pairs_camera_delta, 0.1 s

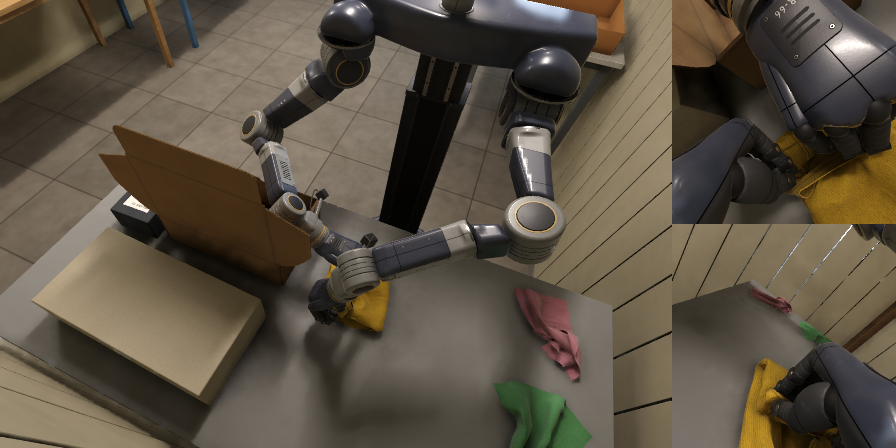R 53 116 928, 28 67 69, 86 13 -49, 0, tips 15 38 124, 22 52 126, 3 48 125, -13 47 122, -27 49 109. L 6 199 867, 28 67 68, 87 13 -48, 0, tips 14 -41 125, 22 -51 126, 4 -52 125, -12 -47 122, -27 -49 109. Base. Camera 1642, 4 -59 -81

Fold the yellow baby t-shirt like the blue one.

R: position x=-3 y=-1 z=+1 rotation rx=+0.5 ry=-1.4 rz=+1.0 thumb thumb_x=+5 thumb_y=+36 thumb_z=-19 index index_x=-3 index_y=-24 index_z=-11 middle middle_x=+2 middle_y=-9 middle_z=-6 little little_x=-1 little_y=+0 little_z=+0 | L: position x=-3 y=+0 z=+1 rotation rx=+0.8 ry=-1.0 rz=+0.8 thumb thumb_x=+6 thumb_y=-38 thumb_z=-21 index index_x=-4 index_y=+22 index_z=-11 middle middle_x=+0 middle_y=+12 middle_z=-6 ring ring_x=+0 ring_y=+0 ring_z=+0 little little_x=+0 little_y=+0 little_z=+0
